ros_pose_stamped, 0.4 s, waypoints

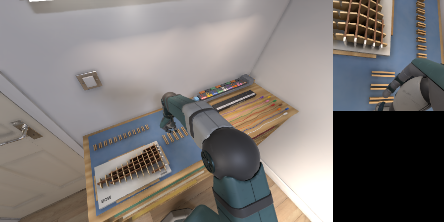R 269 520 934, 40 -43 -81, -50 65 -58, 4, tips 16 33 124, 16 61 125, 6 43 74. Base. Head 52 49. Camera -11 235 1562, 41 52 -75, 78 -62 0
pose: {position: {x: 0.2687, y: 0.5196, z: 0.9339}, orientation: {x: -0.314, y: 0.899, z: -0.280, w: 0.122}}
gripper: {position: 0.0038}
thumb: {thumb_x: 0.0156, thumb_y: 0.0332, thumb_z: 0.1242}
index: {index_x: 0.0155, index_y: 0.0606, index_z: 0.1252}
middle: {middle_x: 0.0064, middle_y: 0.0434, middle_z: 0.0742}
base: {forward: 0.0000, left: 0.0000, turn_left: 0.000}
head: {pan: 0.900, tilt: 0.849}

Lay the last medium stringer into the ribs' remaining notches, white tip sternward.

pose: {position: {x: 0.3917, y: 0.5121, z: 0.9308}, orientation: {x: -0.542, y: 0.779, z: -0.283, w: 0.138}}
gripper: {position: 0.0042}
thumb: {thumb_x: 0.0155, thumb_y: 0.0331, thumb_z: 0.1243}
index: {index_x: 0.0154, index_y: 0.0606, index_z: 0.1251}
middle: {middle_x: 0.0062, middle_y: 0.0432, middle_z: 0.0738}
